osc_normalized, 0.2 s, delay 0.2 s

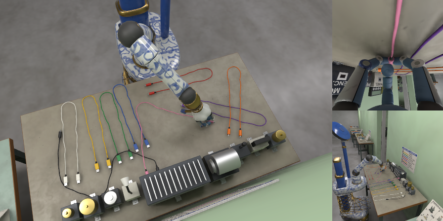R 552 173 12, 31 45 -84, -48 83 26, 13, tips 0 -5 143, 11 15 142, 18 -10 95. Base. Camera 858 -187 1086, -37 15 -92, 33 94 2

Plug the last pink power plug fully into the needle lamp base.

[0.000, 0.000, 0.000, 0.000, 0.000, 0.000, 1.00, 0.000, 0.000, 0.000, 0.000, 0.000, 0.000, 0.000, 0.000, 0.000, 0.000, 0.000, 0.000]
